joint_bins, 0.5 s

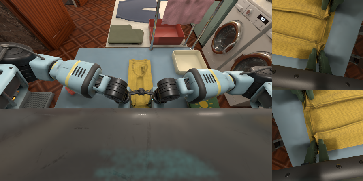R joints 93 36 -98 130 60 -77 7, 328 -82 816, 5 17 -98, 100 0 5, 8. L joints 106 25 -110 125 63 -66 16, 329 32 817, 5 -19 -98, -100 1 -5, 8. Torso joints 428. Base. Head 0 63. Camera 165 0 1317, 45 0 -89, 0 -100 0

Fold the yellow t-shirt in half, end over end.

129 128 129 125 131 129 124 15 128 128 128 125 130 129 124 17 128 128 128 128 128 128
